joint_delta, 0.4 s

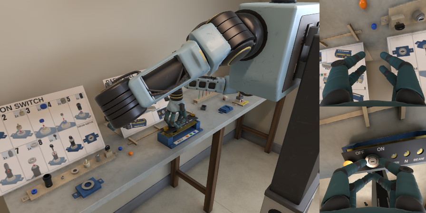R joints 23 -3 -43 77 16 -97 143, 412 3 903, -6 1 -100, -18 -98 0, 24, tips 17 -20 130, 19 20 130, -19 6 126, -19 -6 126. L joints 39 55 -67 98 40 -46 -53, 541 240 951, 53 -14 -84, 26 96 0, 31, tips 18 24 131, 19 -24 131, -19 -24 131, -19 24 131. Torso joints 877. Base. Camera -204 710 1454, 65 -63 -44, -69 -72 1

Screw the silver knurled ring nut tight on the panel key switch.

R497495505498492501518484t501517494i501471487m500488494r500512494 L501500500499501500499501t500500500i500500500m500500500r500500500 B500500500
